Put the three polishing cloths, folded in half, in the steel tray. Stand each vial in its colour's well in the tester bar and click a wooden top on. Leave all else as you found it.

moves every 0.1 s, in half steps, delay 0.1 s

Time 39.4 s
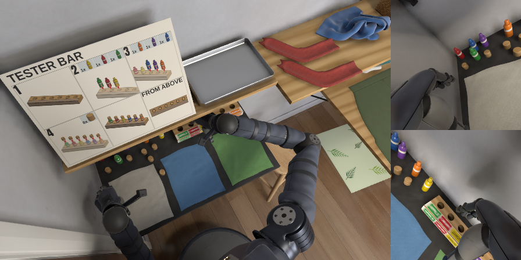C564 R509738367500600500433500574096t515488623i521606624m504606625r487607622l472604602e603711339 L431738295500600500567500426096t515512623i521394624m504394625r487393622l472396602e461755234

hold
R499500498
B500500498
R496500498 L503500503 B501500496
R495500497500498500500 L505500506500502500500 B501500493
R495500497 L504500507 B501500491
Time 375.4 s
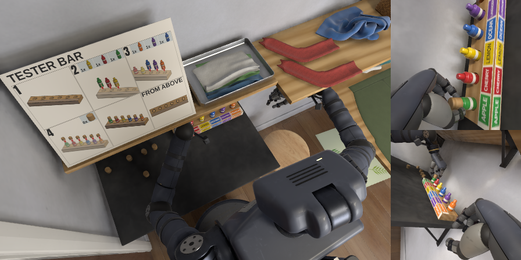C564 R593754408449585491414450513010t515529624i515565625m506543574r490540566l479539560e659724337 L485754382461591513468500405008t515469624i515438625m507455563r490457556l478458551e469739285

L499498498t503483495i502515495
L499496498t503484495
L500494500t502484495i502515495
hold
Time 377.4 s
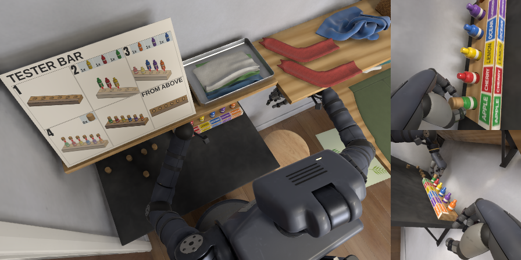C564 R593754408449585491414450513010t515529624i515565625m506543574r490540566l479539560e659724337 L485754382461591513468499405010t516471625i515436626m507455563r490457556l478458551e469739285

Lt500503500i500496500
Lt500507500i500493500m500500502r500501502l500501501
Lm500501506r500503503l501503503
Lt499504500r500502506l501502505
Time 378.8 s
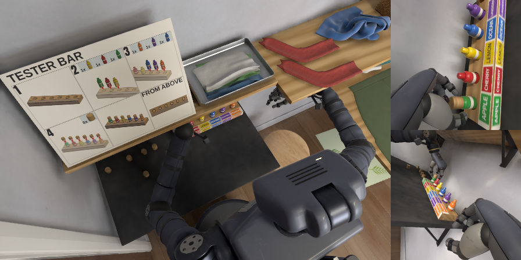C564 R593754408449585491414450513010t515529624i515565625m506543574r490540566l479539560e659724337 L485754382461591512468499405021t515478625i515428626m506457574r490460566l479460559e469739285

L509488498
L516478494l500501500
L525470487e495490509
L529468478e492490506
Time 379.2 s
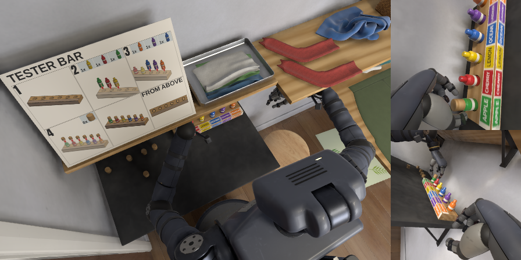C564 R593754408449585491414450513010t515529624i515565625m506543574r490540566l479539560e659724337 L488750380461591513468500405021t515478625i515428626m506457574r490460566l479461559e468738286

L511480470
L491498461
L478508455
L471510453
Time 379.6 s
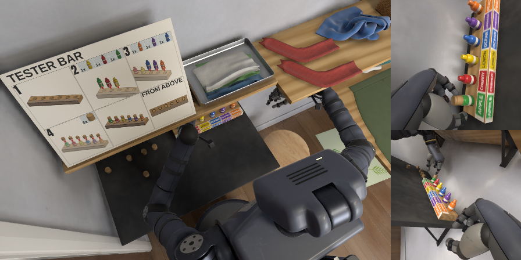C564 R593754408449585491414450513010t515529624i515565625m506543574r490540566l479539560e659724337 L489748374461591513468500405021t515478625i515428626m506457574r490460566l479461559e467738283

L473510458
L475510464
L481508471
L488506479
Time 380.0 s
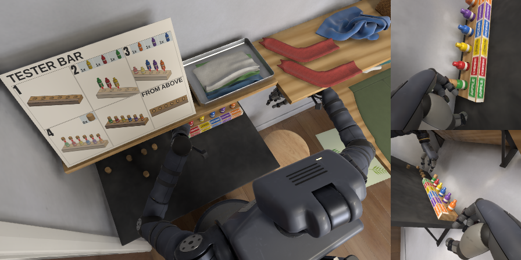C564 R593754408449585491414450513010t515529624i515565625m506543574r490540566l479539560e659724337 L483750365461591513468500405021t515478625i515428626m506457574r490460566l479461559e462740273

L494502490
hold
hold
hold
L494500500
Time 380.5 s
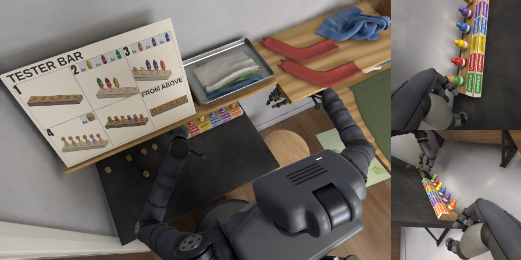C564 R593754408449585491414450513010t515529624i515565625m506543574r490540566l479539560e659724337 L482750363461591513468499405021t515478625i515428626m506457574r490460566l479461559e460740270

L484500500502502499500e512512493
L469502500e528524484
L454508494503502500500e538530476
L442516486e542532470
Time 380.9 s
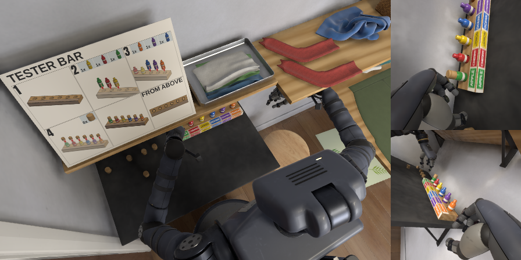C564 R593754408449585491414450513010t515529624i515565625m506543574r490540566l479539560e659724337 L477751363462592514467501406021t515478625i515428626m506457574r490460566l479461559e463743268

L436524480500498503500e544530468
L441526476e539524472
L456520479500498503500e530518477
L477512488e517510489
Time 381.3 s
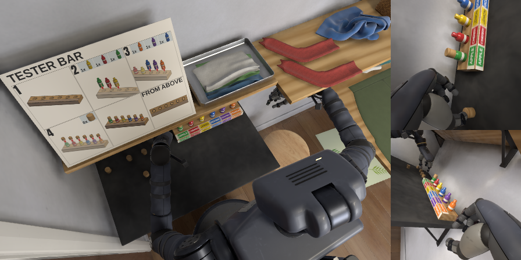C564 R593754408449585491414450513010t515529624i515565625m506543574r490540566l479539560e659724337 L463756358461591514467500405021t515478625i515428626m506457574r490460566l479461559e472749262

L492504496e507504496
hold
hold
L497508503
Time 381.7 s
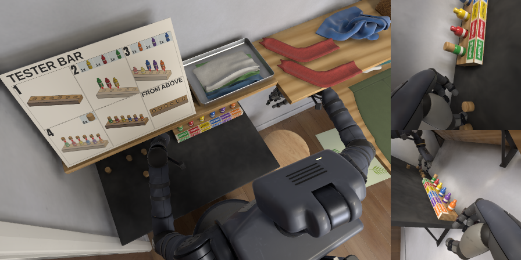C564 R593754408449585491414450513010t515529624i515565625m506543574r490540566l479539560e659724337 L461757358460591514468500405021t515478625i515428626m506457574r490460566l479461559e474750260

L491516505
L486522509500500503500
L483528511
L482532510
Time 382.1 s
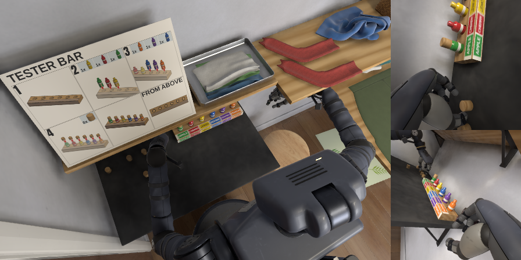C564 R593754408449585491414450513010t515529624i515565625m506543574r490540566l479539560e659724337 L459761359459590514468500405021t515478625i515428626m506457574r490460566l479461559e474750260

L484530508
L488524505
L494516502
L497508500
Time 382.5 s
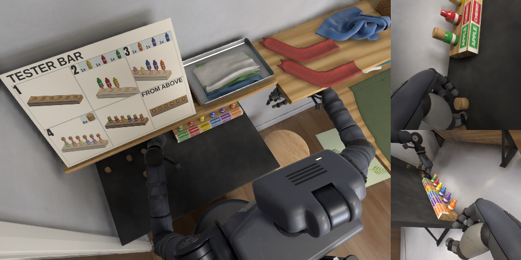C564 R593754408449585491414450513010t515529624i515565625m506543574r490540566l479539560e659724337 L456767361459590513468500405021t515478625i515428626m506457574r490460566l479461559e474750259

hold
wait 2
Lt500494500i500507500
hold
Lt500494500i500507500
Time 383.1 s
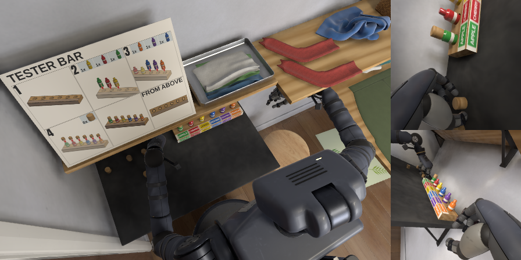C564 R593754408449585491414450513010t515529624i515565625m506543574r490540566l479539560e659724337 L456767361459590514468500405017t515475625i515431626m506457574r490460566l479461559e474750259

Lt500495500i500507500
Lt500495500i501507500
Lt500499499i500504499
Lt500495498i501507497
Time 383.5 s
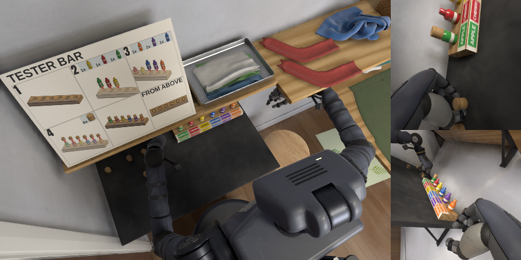C564 R593754408449585491414450513010t515529624i515565625m506543574r490540566l479539560e659724337 L456767361459590514468500405010t515471625i515437627m506457574r490460566l479461559e474750259

Lt500490497i501510496m500500497r500500497l500499498
Lt501486496i502512496l501500497
Lm500500497r500500497l501500497
Lm500500497r500500497l501499498
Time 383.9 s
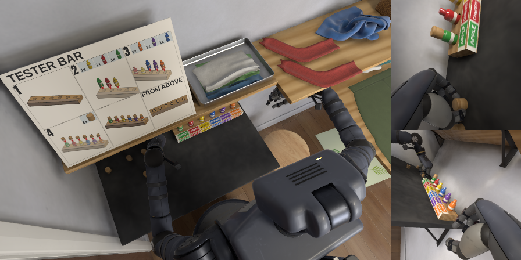C564 R593754408449585491414450513010t515529624i515565625m506543574r490540566l479539560e659724337 L456767361459590514468500405008t515471624i516439625m506456572r490460563l479461557e474750259

Lt501489497m500500497l500500498
Lm500500497r500500497l500500498
hold
Lt502488497m500500497r500500497l500499498
hold
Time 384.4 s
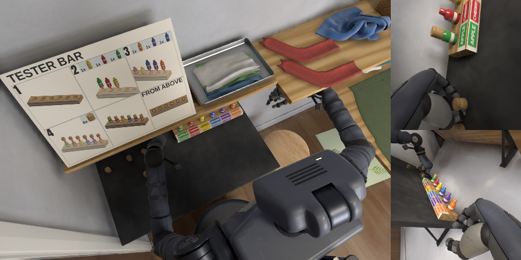C564 R593754408449585491414450513010t515529624i515565625m506543574r490540566l479539560e659724337 L456767361459590514468500405008t515471624i516438625m506456567r491460559l479460554e474750259

Lm500500497r499499498l500499498
L500490500
L503476497m500499498l500499499
L512464498m500499498r500499499l500499499
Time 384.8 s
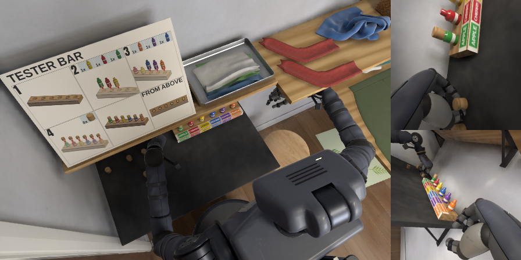C564 R593754408449585491414450513010t515529624i515565625m506543574r490540566l479539560e659724337 L456765361459590514468500405009t515471624i516438625m506456564r490459557l478459552e473750259

L527456501
L542456504500502500500
L555464506r500498499
L559470508499502498500
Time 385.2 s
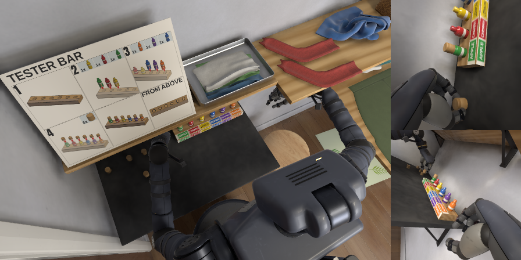C564 R593754408449585491414450513010t515529624i515565625m506543574r490540566l479539560e659724337 L465756361459590514467500406009t515471624i516438625m506455563r490458556l478458551e475750264

L562470508e505496527
L560472512500502500500e495490528
L558478519500504500500e489486533
L560484528e491484539
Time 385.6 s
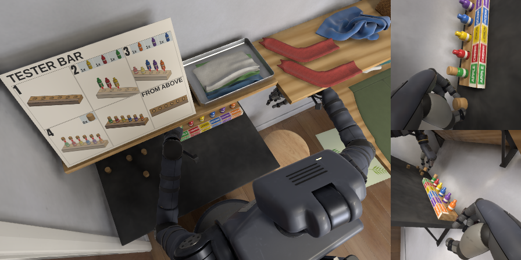C564 R593754408449585491414450513010t515529624i515565625m506543574r490540566l479539560e659724337 L477750364460590515465500406009t516471624i516438625m506455563r490457556l478458551e476749268

L560488531e492482543
L561486532500502500500e486476546
L558488532500504500500e482472547
L552490537e481466549
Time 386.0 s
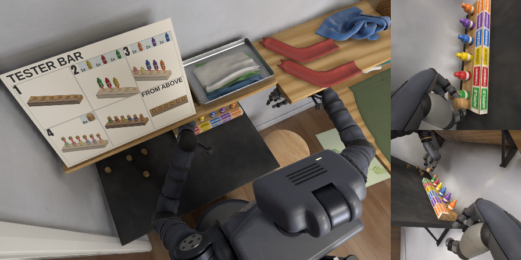C564 R593754408449585491414450513010t515529624i515565625m506543574r490540566l479539560e659724337 L492747371460590515463500407009t516471624i516438625m506455563r490457556l478458551e472743281

L541494546e481460552
L527496553e490464550
L514498554e505476543
L504500546
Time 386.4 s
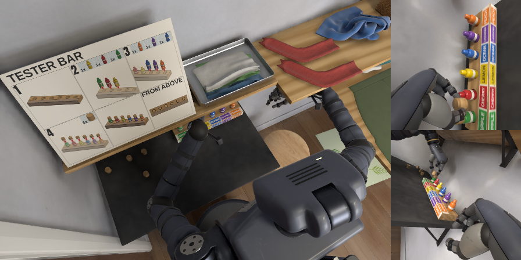C564 R593754408449585491414450513010t515529624i515565625m506543574r490540566l479539560e659724337 L498746381460590515463499407009t516471624i516438625m506455563r490457556l478458551e470736290

L498502535
L495502519
L496500508
L498500501
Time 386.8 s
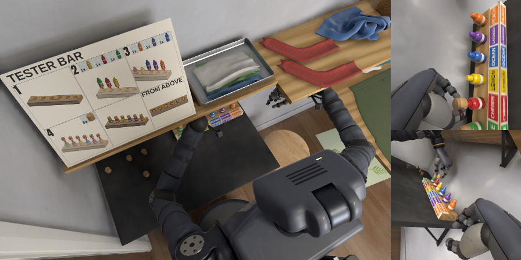C564 R593754408449585491414450513010t515529624i515565625m506543574r490540566l479539560e659724337 L498747388460590515463499407009t516471624i516438625m506455563r490457556l478458551e472734295

hold
hold
L497502500
L497504500
L498508501
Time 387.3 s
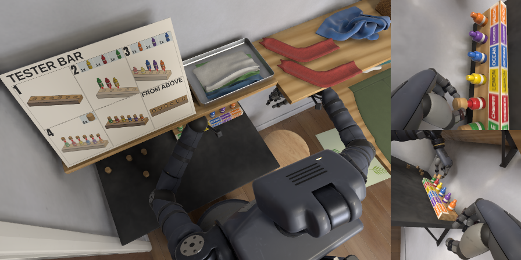C564 R593754408449585491414450513010t515529624i515565625m506543574r490540566l479539560e659724337 L498747388460590516463500407009t516471624i516438625m506455563r490457556l478458551e472734295

L498510501
L498510501
L500510500
L499508498
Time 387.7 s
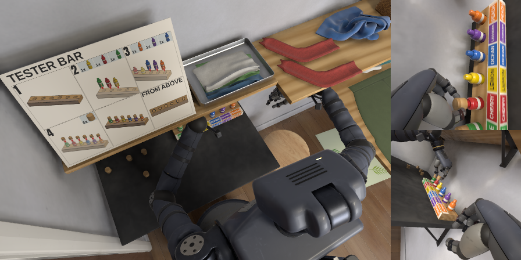C564 R593754408449585491414450513010t515529624i515565625m506543574r490540566l479539560e659724337 L498749388460590516463500407009t516471624i516438625m506455563r490457556l478458551e472735294

L499504498
L500502500
hold
hold
hold
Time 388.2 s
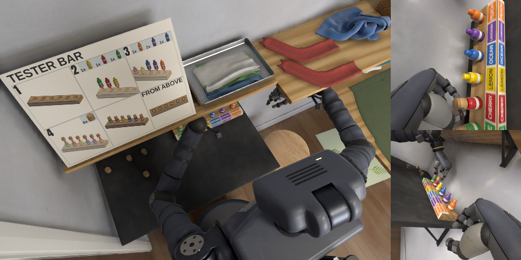C564 R593754408449585491414450513010t515529624i515565625m506543574r490540566l479539560e659724337 L498750388460590516463500407009t516471624i516438625m506455563r490457556l478458551e472735294

L500502500t502482494i502517494r500500501
L500504500t503477492i503521492
L500506500
L500506500i504522492r499500499
L499508498
